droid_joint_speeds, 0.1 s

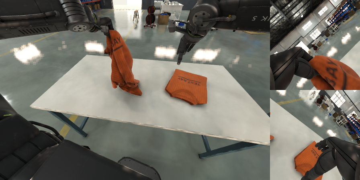R joints 133 19 -115 89 -84 67 -113, 567 -36 1158, 0 0 -100, 100 0 0, 81, tips 13 -10 103, 18 89 104, 3 90 105, -11 90 102, -24 88 86. L joints -19 120 34 113 65 -42 63, 573 304 1210, 50 0 -86, -86 0 -50, 0, tips 12 -31 105, 18 -44 106, 2 -43 106, -10 -38 103, -24 -40 92. Torso joints 691. Base. Head 19 47. Camera 129 27 1361, 64 22 -74, 33 -94 0

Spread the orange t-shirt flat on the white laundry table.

[0.00, 0.00, 0.00, 0.00, 0.00, 0.00, 0.00, 0.00, 0.000, 0.000, 0.000, 0.000, 0.000, 0.000, 0.000, 0.000, 0.000, 0.000, 0.000, 0.000, 0.000, 0.000, 0.000, 0.22, 0.09, 0.12, -0.12, 0.12, -0.03, -0.08, 1.00, 0.000, 0.000, 0.000, 0.000, 0.000, 0.000, 0.000, 0.000, 0.000, 0.000, 0.000, 0.000, 0.000, 0.000, 0.000, 0.000, 0.000, 0.000, 0.00, 0.00, 0.00]
